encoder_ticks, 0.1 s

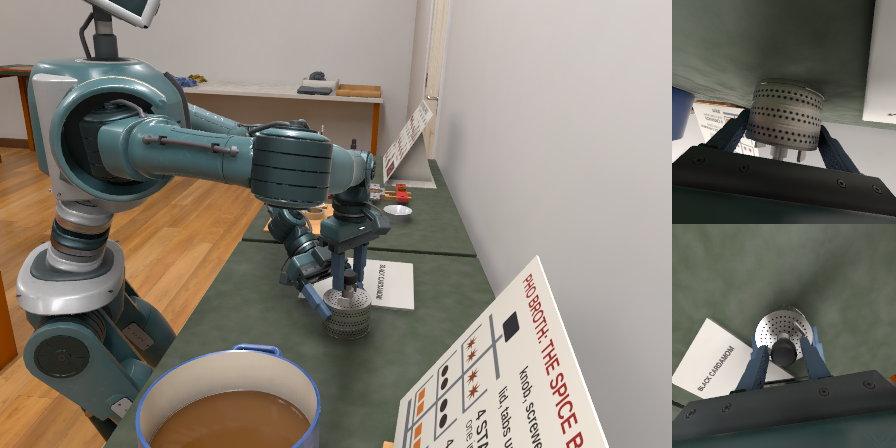R joints 97 55 -109 114 -92 77 121, 412 -235 104, 1 -1 -100, -89 -46 0, 44. L joints 71 1 -109 89 10 -28 71, 410 -230 48, 35 -79 -50, 92 39 1, 88. Torso joints 388. Base. Camera 100 -1020 531, 32 88 -36, 95 -32 4
3156,2676,810,3350,1003,2922,3430,44,2852,2064,809,3063,2157,1730,2859,88,388,0,0,2048

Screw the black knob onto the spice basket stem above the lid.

3147,2675,814,3345,1001,2923,3086,44,2848,2063,809,3060,2153,1732,2859,80,390,0,0,2048
